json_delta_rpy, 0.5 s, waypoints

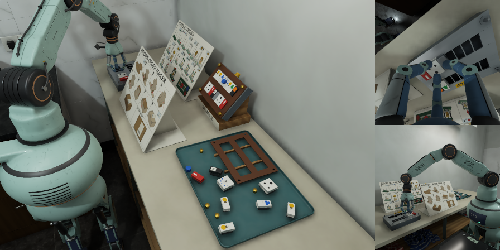R 529 -311 89, 0 0 -100, 55 -83 0, 27, tips 0 -21 148, 18 10 147, -21 11 149. Base. Camera -855 -244 792, 73 -25 -64, -32 -95 0

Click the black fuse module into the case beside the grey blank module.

{"arm": {"position": {"x": -160.6, "y": 17.4, "z": 64.3}, "rotation": {"roll": -0.2, "pitch": 0.0, "yaw": -30.6}, "grip": 0.28, "thumb": {"thumb_x": 0.0, "thumb_y": -7.7, "thumb_z": -1.1}, "index": {"index_x": 6.9, "index_y": 3.9, "index_z": 0.0}, "middle": {"middle_x": -4.4, "middle_y": 3.3, "middle_z": -1.9}}, "base": {"forward": -0.3, "left": 0.1, "turn_left": 0.0}}
